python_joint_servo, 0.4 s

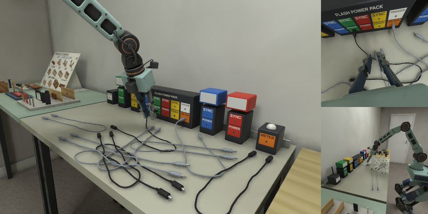R joints -6 30 -13 99 26 30 -35, 650 -20 71, 42 7 -90, 16 -99 0, 22. Torso joints 223. Base. Camera 115 -565 312, 71 65 -27, 68 -74 2
arm.servo_j([-0.097, 0.526, -0.232, 1.722, 0.462, 0.517, -0.603])
arm.gripper.move(0.022)
torso.move(0.223)
base.move(0.000, 0.000, 0.000)

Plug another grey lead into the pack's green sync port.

arm.servo_j([-0.088, 0.551, -0.224, 1.695, 0.465, 0.522, -0.611])
